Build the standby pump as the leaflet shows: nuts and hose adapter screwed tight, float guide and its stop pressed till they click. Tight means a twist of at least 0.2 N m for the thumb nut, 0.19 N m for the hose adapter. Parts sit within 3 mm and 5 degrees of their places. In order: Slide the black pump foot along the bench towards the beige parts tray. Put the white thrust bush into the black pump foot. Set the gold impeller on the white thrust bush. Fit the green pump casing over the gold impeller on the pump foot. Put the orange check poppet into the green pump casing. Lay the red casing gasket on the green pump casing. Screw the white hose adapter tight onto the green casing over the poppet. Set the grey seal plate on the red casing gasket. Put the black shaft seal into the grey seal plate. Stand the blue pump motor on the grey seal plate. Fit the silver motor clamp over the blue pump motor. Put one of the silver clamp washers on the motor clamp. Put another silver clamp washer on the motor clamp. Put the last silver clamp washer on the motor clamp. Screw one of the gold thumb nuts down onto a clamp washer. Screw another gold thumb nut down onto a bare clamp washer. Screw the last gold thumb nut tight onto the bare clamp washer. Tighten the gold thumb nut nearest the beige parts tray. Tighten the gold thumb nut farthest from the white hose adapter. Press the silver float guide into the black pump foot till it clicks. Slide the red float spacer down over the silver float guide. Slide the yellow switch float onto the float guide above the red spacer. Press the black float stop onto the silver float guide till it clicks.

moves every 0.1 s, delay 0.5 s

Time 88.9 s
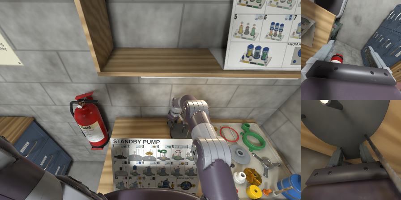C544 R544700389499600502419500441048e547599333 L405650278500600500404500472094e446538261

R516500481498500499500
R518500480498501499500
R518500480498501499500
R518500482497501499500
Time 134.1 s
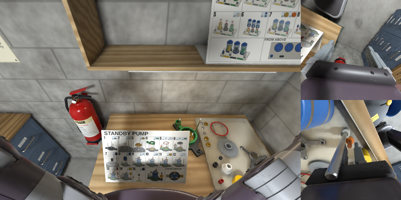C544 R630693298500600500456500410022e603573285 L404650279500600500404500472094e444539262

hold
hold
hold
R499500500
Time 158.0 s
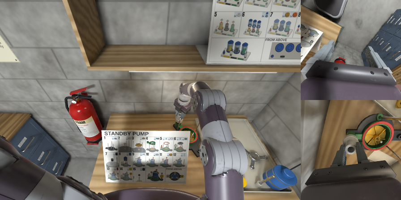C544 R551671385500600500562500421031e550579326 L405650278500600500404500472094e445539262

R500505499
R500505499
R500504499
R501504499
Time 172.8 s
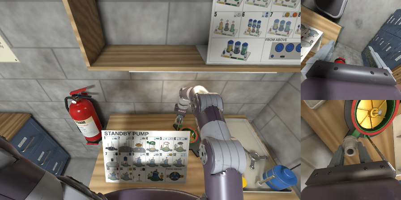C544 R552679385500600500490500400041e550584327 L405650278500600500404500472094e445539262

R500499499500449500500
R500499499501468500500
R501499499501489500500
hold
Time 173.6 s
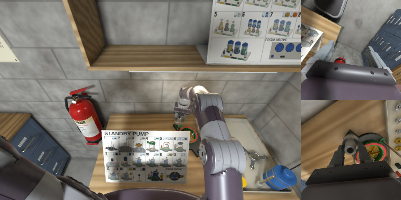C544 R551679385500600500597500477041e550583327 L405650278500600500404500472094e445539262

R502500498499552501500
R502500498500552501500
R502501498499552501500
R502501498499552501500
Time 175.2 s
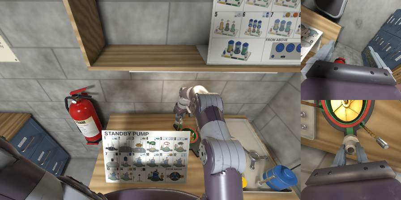C544 R551678386500600500406500466030e550584327 L405650278500600500404500472094e445539262

R501501497500552501500
R500500497500551502500
R500500497500551502500
R500500497500552502500
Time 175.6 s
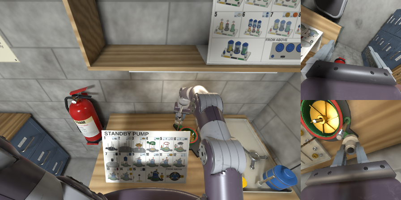C544 R552679386501600500409501542030e550584327 L405650278500600500404500472094e445539261

R500500498500552501500
R500500498500552501500
R500500498500552501500
R500500499501552501500
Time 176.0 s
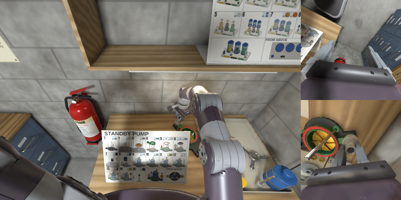C544 R552679385501600500465500594030e550584327 L405650278500600500404500472094e445539262

R500500499501551501500
R501500499501551501500
R501500499500548501500
R501500500500530501500
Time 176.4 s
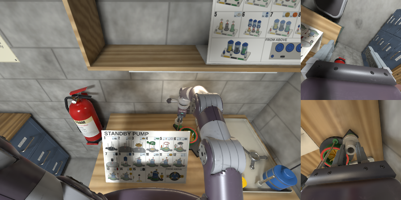C544 R552679385501600499541500591030e550584327 L405650278500600500404500472094e445539262

hold
R501499499501502501500
hold
hold
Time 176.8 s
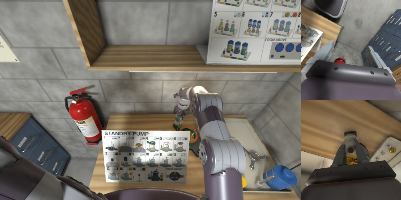C544 R552679385501600500593500537030e550584328 L405650278500600500404500472094e445539262

R501500499500476500511
R501500499500453500500
R500499499501445500500
R500499499501445500500
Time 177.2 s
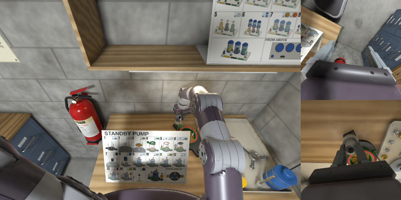C544 R552679385500600500598500519030e550584327 L405650278500600500404500472094e445539262

R500499499500445500500
R500499499500445500500
R501499499500445500500
R501499499501445500500
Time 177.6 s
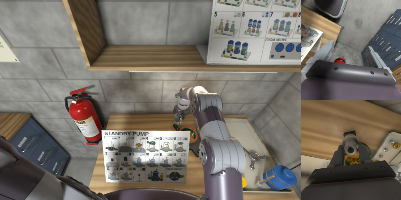C544 R552679385500600500580500560041e550584327 L405650278500600500404500472094e445539262

R500499499501444500500
R500499499500444499500
R500499499500445499500
R500499499501445500500
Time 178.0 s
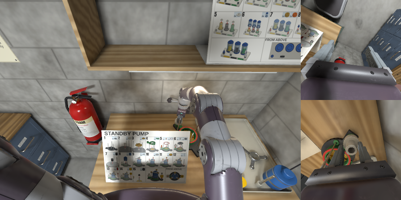C544 R551679385500600500510500600041e550584327 L405650278500600500404500472094e445539262

R501499499501445500500
R501499498500445499500
R500499499500445499500
R500499499500445499500
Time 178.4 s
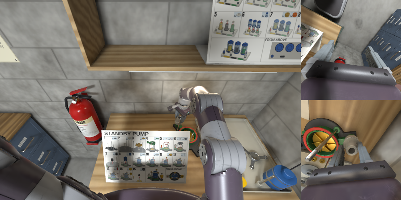C544 R551679385500600500432500573041e550584327 L405650278500600500404500472094e445539262

R501500499501445500500
R501500499501445500500
R500499499501445499500
R500499499500445499500
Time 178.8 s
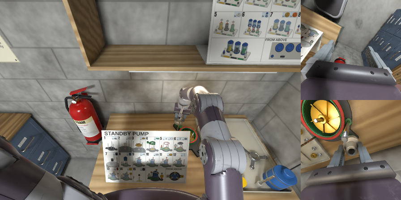C544 R551679385500600500400500499041e550584327 L405650278500600500404500472094e445539262

R500499499500445499500
R501499499501445500500
R500499499501445500500
R500499499501445499500
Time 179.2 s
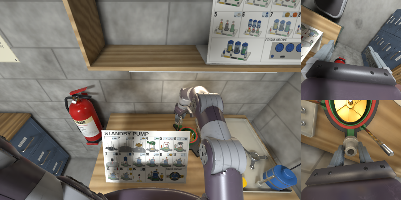C544 R552679385500600500433500425041e550584327 L405650278500600500404500472094e445539262

R500499499501445499500
R501499499500445500500
R501499499500444500500
R501499499501448500500
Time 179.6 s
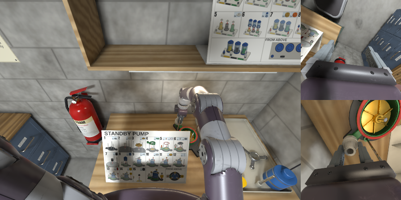C544 R552679385500600500511500401041e550584327 L405650278500600500404500472094e445539262

R500499499501468500500
hold
hold
R501499499500500500500
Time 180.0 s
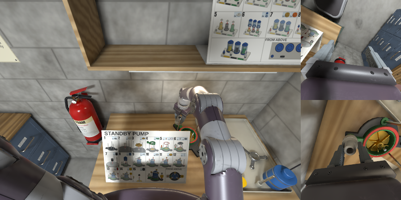C544 R552679385500600499581500441041e550584328 L405650278500600500404500472094e445539262

hold
hold
R500499499500520500460
R500499499500540500500
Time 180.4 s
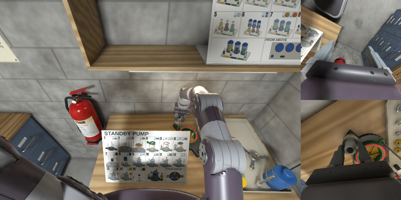C544 R551679385500600500597500477041e550584327 L405650278500600500404500472094e445539262

R500499499500548500500
R502500498500549500500
R502500498500548501500
R502500498499548501500
R502500498499548501500
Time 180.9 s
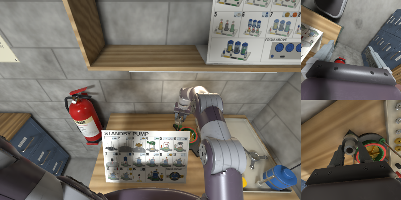C544 R551679385500600500591500458031e550584327 L405650278500600500404500472094e445539262

R502500497499548501500
R502500497499548500500
R502500497499548500500
R503500497499548501500
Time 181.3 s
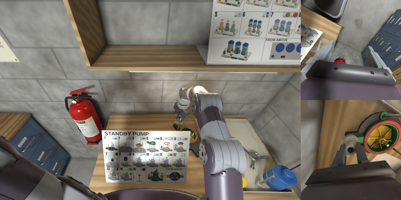C544 R551679385500600500540500408031e550584327 L405650278500600500404500472094e445539262

R503500497500547501500
R503501497499541500500
R502501497499534500500
R502501496499531500500
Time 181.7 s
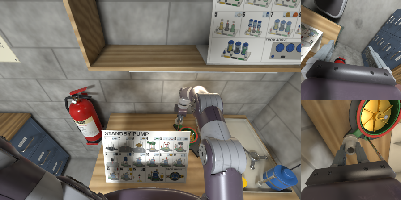C544 R551679385500600500469500405031e550584327 L405650278500600500404500472094e445539262

R502500496499530501500
R502500496499523501500
R501499497500515500500
R501499498500511500500
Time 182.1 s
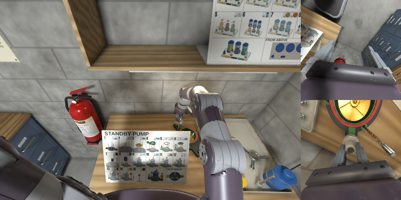C544 R551679386500600500418500443031e550584327 L405650278500600500404500472094e445539262

R501499498499511500500
R501499499500511501500
R500499499500510501500
R501499499500510500500
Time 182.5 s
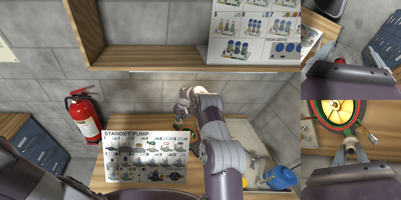C544 R551679385500600500403500477031e550584327 L405650278500600500404500472094e445539262

R501499499500510500500
R501499499500511500500
R501499499500499500500
hold
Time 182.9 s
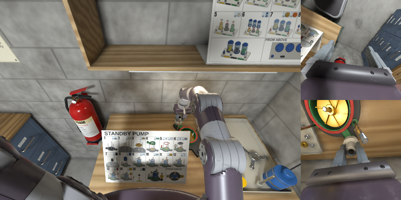C544 R551679385500600500400500492031e550584327 L405650278500600500404500472094e445539262

hold
hold
hold
R501499500500499500514
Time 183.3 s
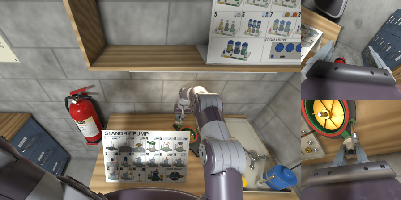C544 R551679385500600500400500505030e550584327 L405650279500600500404500472094e445539262

hold
hold
hold
R500499498
R500493498
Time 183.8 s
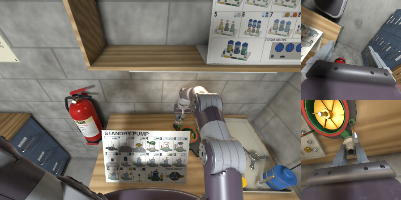C544 R551679385500600500400500501035e550584328 L405650279500600500404500472094e445539262

R500486498
R499483495
R498484490
R496484480500501500500
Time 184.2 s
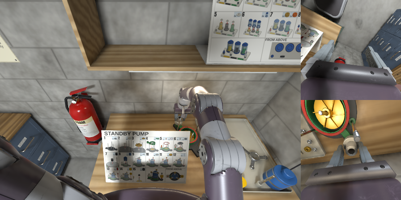C544 R551679385500600500400500500044e550584327 L405650278500600500404500472094e445539262

R495481470500502500500
R497478460500504500500
R501476455500506500500
R509478457499507500500
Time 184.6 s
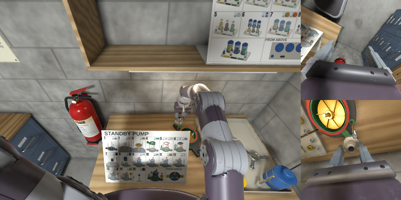C544 R551673383500600500400500500044e550579325 L405650278500600500404500472094e445539262

R518481463499507500514
R530486472499507501500
R541490480499508501500
R549496488499509500500
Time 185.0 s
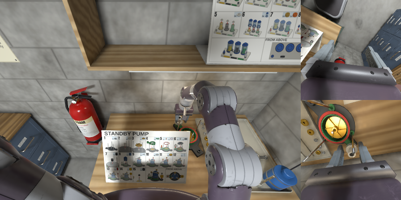C544 R550665368501600501400500506044e549564313 L405650278500600500404500472094e445539262

R552501494499510499500
R552508499499510499500
R551514503499510499500
R548523504500510499500
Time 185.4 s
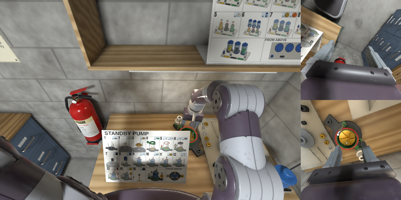C544 R561658356499600501401499517058e555556303 L405650279500600500404500472094e445539262

R543530504500510499500
R540535501500509499500
R539536497501508499500
R540533491501508499500
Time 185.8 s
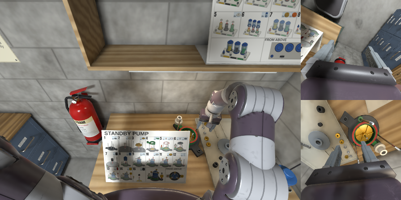C544 R583661355500600500405499531058e565559305 L405650279500600500404500472094e445539262

R542528486501507499500
R542521482500505499500
R539515480500503499500
R531509483501502499500
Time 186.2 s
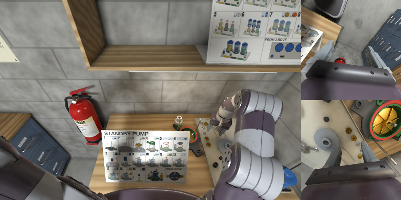C544 R600676355499600500410499544058e577570311 L405650278500600500404500472094e445539262

R521505488
R511502493
hold
hold
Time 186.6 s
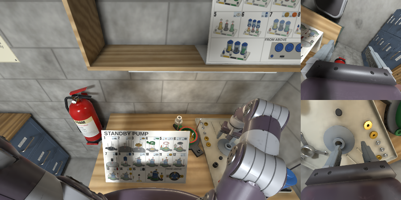C544 R617686348499600500414499551058e588578310 L404650279500600500404500472094e444539262

hold
hold
R500505499
R500511499
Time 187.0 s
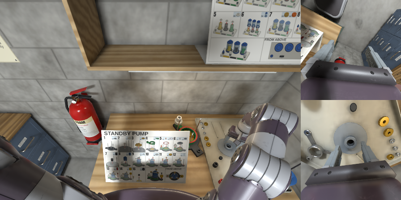C544 R623687345500600501414499551058e591580308 L405650279500600500404500472094e444539262

R499515499
R499517499
R499516499
R500511499
R500505499
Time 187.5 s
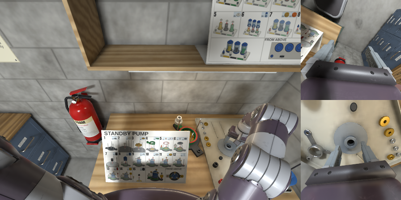C544 R623689345500600501414500551058e592582309 L405650279500600500404500472094e445539262

hold
hold
R499499499499500500460
R499499499499500500460
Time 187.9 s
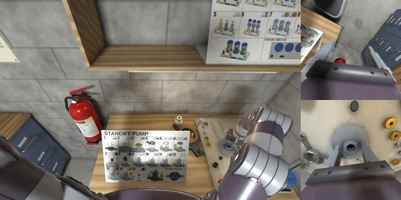C544 R622696345500600501414499551058e593587310 L405650279500600500404500472094e444539262

R499499500500500500460
R500499499500500500490
R500499499500500500490
R500499499500500500490
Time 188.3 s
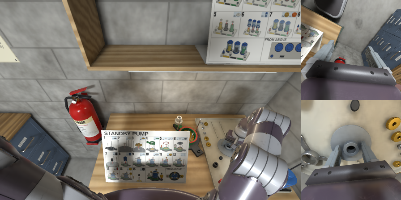C544 R623697345500600500414500551057e593587310 L405650279500600500404500472094e444539262

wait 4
R499490500
R498480500
R492468502
R484459503
R474456506500500500500
R466458508500501500500
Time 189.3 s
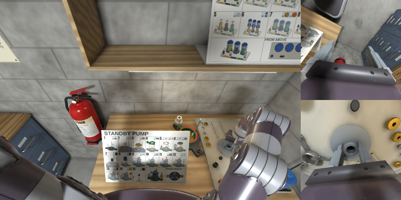C544 R622697345500600500414500551043e593586310 L405650279500600500404500472094e444539262

R461460509
R459461509500501501500
R459462508
R460462507500501501500
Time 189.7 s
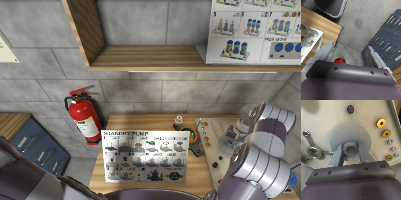C544 R618682346500600500414500551043e586574307 L404650279500600500404500472094e444539262

R459463507
R457465508500501501500
R454471510
R452480512
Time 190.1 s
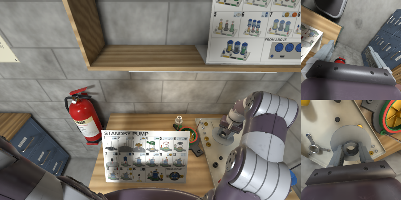C544 R602666350501600501415501553043e574561304 L405650279500600500404500472094e445539262

R453493515499500502500
R458504515
R470510511
R482513507
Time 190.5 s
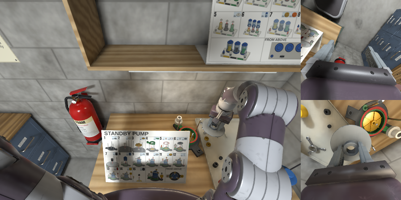C544 R584651354501600501416501554043e563554300 L405650279500600500404500472094e445539262

R492520503
R498528500501501500500
R501535499
R501540499
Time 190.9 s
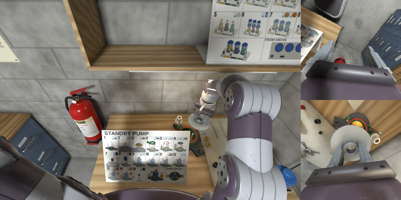C544 R566649360501600499416501554043e556555303 L405650279500600500404500472094e445539262

R500542500
R500540499
R501531499
R501521499
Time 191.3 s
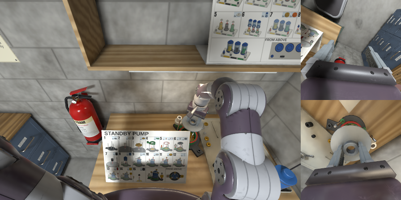C544 R563660362500600500416500555043e556560309 L405650279500600500404500472094e445539262

R500510498
R500502498
hold
hold
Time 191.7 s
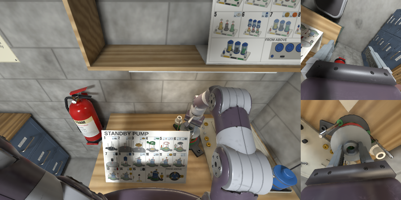C544 R563677361500600500416500555043e557570315 L405650278500600500404500472094e445539262

R500499499
R500501500
R499503500
R499504500
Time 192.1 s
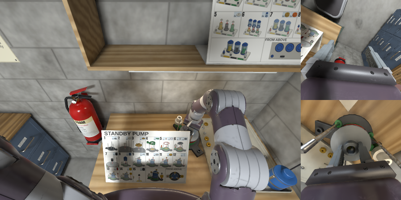C544 R563681362500600500416500555043e557571317 L405650279500600500404500472094e445539262

R500505499
R500505499
R500504499
R500504499
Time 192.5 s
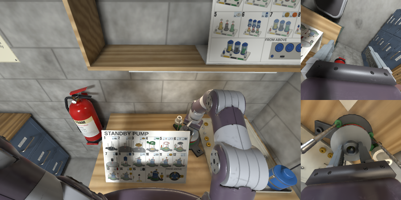C544 R563682362500600500416500555043e557572317 L405650279500600500404500472094e445539262

R501504499
hold
hold
hold
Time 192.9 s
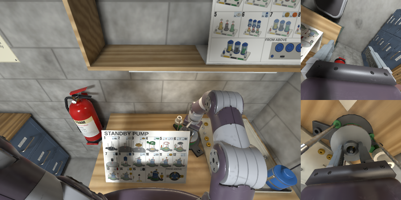C544 R563685362500600500416500555043e557574318 L405650279500600500404500472094e445539262

R501499500
hold
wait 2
R500500499500500500515
hold
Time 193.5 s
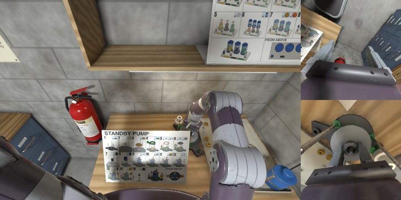C544 R563686362500600500416500555043e557574319 L405650279500600500404500472094e445539262

hold
R500494499
R500488498
R503483496
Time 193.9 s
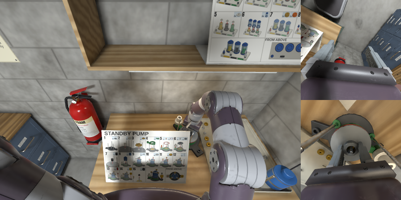C544 R563686362500600500416500555058e557574319 L405650279500600500404500472094e445539262

R507479494500501500500
R516478486500503500500
R526480478500505500478
R531488470500508500500
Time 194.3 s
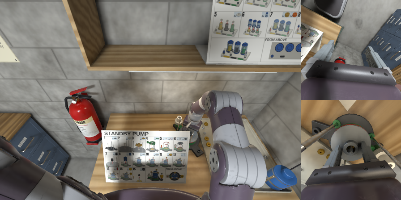C544 R563683362500600500416500555058e557573318 L405650278500600500404500472094e445539262

R533497465499510500500
R530507461499511500500
R526515459499511500500
R523519458499511499500
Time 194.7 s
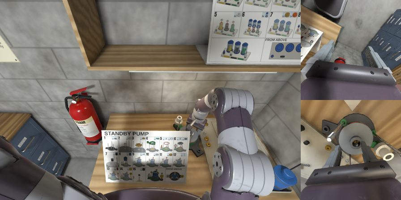C544 R569675357500600501419500558050e560565311 L405650278500600500404500472094e445539262

R522519458499511499500
R521517459499509499500
R520515463500506499500
R516511470500504500500
